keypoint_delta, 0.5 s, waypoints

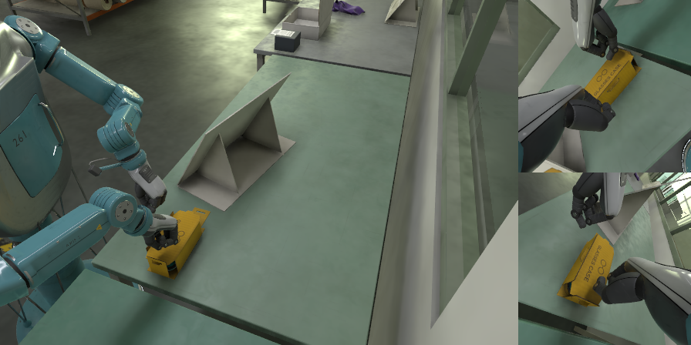R -220 724 530, 4 97 -24, 59 17 79, 0, tips 35 63 105, 21 42 64, 5 41 64. L -289 730 693, -18 97 14, -88 -22 42, 0, tips 34 -65 102, 21 -42 63, 6 -41 64. Base. Camera 799, 0 66 75, 100 -1 0

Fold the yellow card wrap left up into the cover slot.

R503489497481509546490504538t500502497i500500500m500500500 L456531554523497533521497529t500499499i500500500m500499500
